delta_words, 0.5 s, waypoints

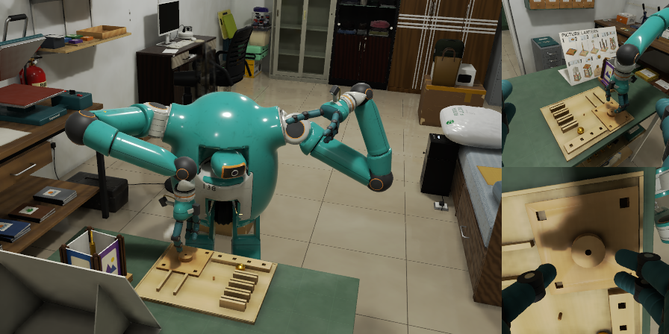R -164 792 1238, 0 100 0, 35 0 94, 53, tips 0 -36 145, 12 35 147, -12 35 146. L 185 460 1343, -74 29 -61, -64 -3 77, 126, tips 0 75 145, 12 -74 147, -12 -74 147. Base. Camera 873, 2 40 92, 100 -4 0

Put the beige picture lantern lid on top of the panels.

R left 1 down 22 tipaway 0 open 1t500500500i500500500m500500500 L right 0 B500500500
